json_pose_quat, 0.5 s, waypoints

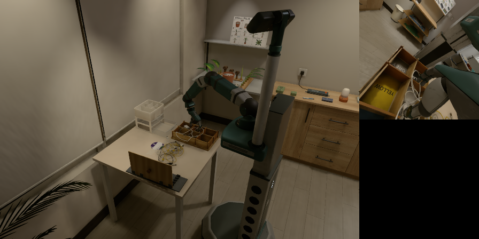R 529 -175 115, 11 9 -99, -98 18 -10, 68, tips 16 5 125, 24 88 125, 7 88 125. Base. Camera -329 1239 1151, 50 -70 -51, -82 -58 0
{"arm": {"position": [0.529, -0.175, 0.115], "rotation": [0.073, -0.642, 0.763, -0.002], "gripper": 0.068, "thumb": [0.016, 0.005, 0.125], "index": [0.024, 0.088, 0.125], "middle": [0.007, 0.088, 0.125]}, "base": [0.000, 0.000, 0.000]}

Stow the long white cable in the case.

{"arm": {"position": [0.528, -0.175, 0.145], "rotation": [0.073, -0.641, 0.764, -0.001], "thumb": [0.015, 0.005, 0.124], "index": [0.024, 0.089, 0.125]}}
